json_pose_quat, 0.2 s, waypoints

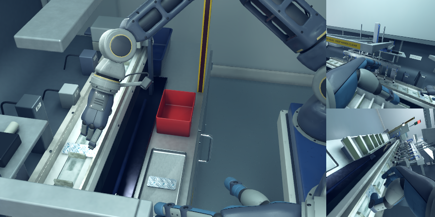R 747 65 228, 25 0 -97, 1 100 0, 30, tips 13 10 91, 13 69 91, 5 36 62, -8 34 55. L 497 349 460, 64 -61 -46, -74 -66 -16, 81, tips 13 10 103, 18 -89 104, 3 -89 105, -11 -90 102. Camera 495 590 802, 14 -74 -65, -98 -18 0
{"right": {"position": [0.747, 0.065, 0.228], "rotation": [0.124, 0.003, 0.992, -0.001], "gripper": 0.030, "thumb": [0.013, 0.010, 0.091], "index": [0.013, 0.069, 0.091], "middle": [0.005, 0.036, 0.062], "ring": [-0.008, 0.034, 0.055]}, "left": {"position": [0.497, 0.349, 0.460], "rotation": [0.148, 0.764, -0.385, 0.496], "gripper": 0.081, "thumb": [0.013, 0.010, 0.103], "index": [0.018, -0.089, 0.104], "middle": [0.003, -0.089, 0.105], "ring": [-0.011, -0.090, 0.102]}}

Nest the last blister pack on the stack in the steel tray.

{"right": {"position": [0.758, 0.066, 0.208], "rotation": [0.080, 0.001, 0.997, -0.002], "thumb": [0.013, 0.011, 0.091]}, "left": {"rotation": [0.148, 0.764, -0.385, 0.497]}}
